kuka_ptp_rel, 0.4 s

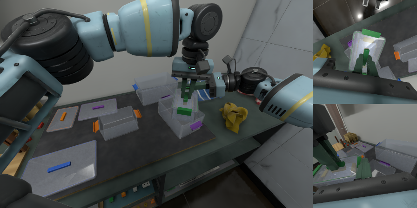R joints 113 29 -84 68 -27 52 -75, 632 -15 233, 2 96 -26, 100 -2 0, 0. L joints 140 5 -97 67 112 -94 61, 549 -4 248, 0 -1 -100, 1 100 -1, 12. Torso joints 392. Base. Camera 202 20 485, 74 18 -65, 24 -97 0

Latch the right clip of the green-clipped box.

R: PTP_REL {A1 0.65, A2 2.84, A3 -0.27, A4 6.45, A5 -0.81, A6 -3.14, A7 2.52}
L: GRIP(0.3)
